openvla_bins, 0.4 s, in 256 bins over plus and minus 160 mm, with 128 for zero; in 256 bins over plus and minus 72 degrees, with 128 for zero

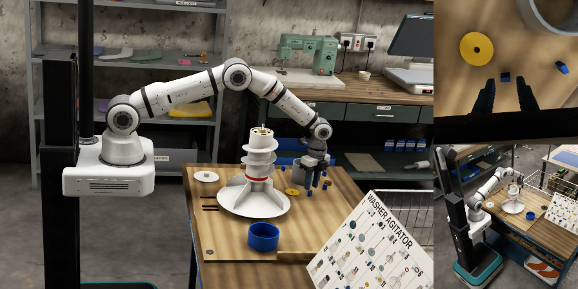R 351 151 2014, -8 92 38, 79 -17 59, 31. Base. Camera 917, 9 -92 -37

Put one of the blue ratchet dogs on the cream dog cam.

127 139 133 128 129 128 73 128 128 128
